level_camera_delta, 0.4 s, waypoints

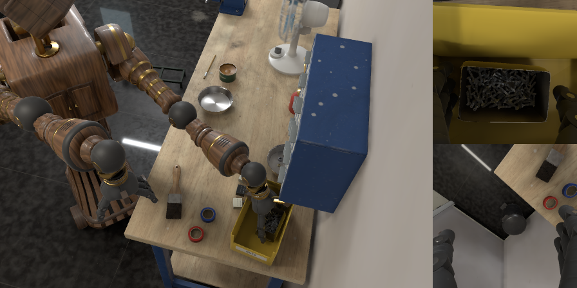R -232 957 491, 0 100 0, 86 0 50, 126, tips 0 -75 145, 23 74 147, 0 74 147, -23 74 147. L 203 1212 562, 32 92 -23, -46 -6 -89, 126, tips 0 73 145, 23 -71 147, 0 -71 147, -23 -71 147. Camera 1253, 1 81 59, 100 -1 0

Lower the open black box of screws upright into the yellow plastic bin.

R500500500 L408380518497505464500t500500500i500500500m500500500r500499500
